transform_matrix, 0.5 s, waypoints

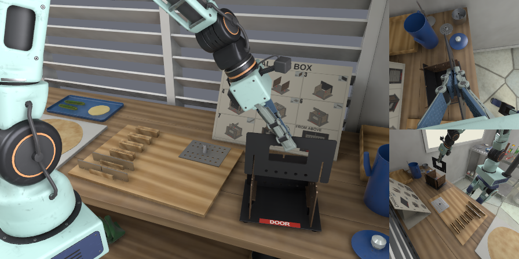R 498 -216 1073, 30 -45 -84, -84 -55 -1, 3. Base. Camera -77 -544 1482, 58 63 -51, 72 -69 -4
matrix: 0.454 -0.838 0.303 0.498 -0.706 -0.546 -0.451 -0.216 0.544 -0.009 -0.839 1.073; gripper: 0.003
base: 0.000 0.000 0.000

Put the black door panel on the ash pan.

matrix: 0.459 -0.834 0.307 0.505 -0.696 -0.552 -0.459 -0.210 0.552 -0.003 -0.834 0.985; gripper: 0.000
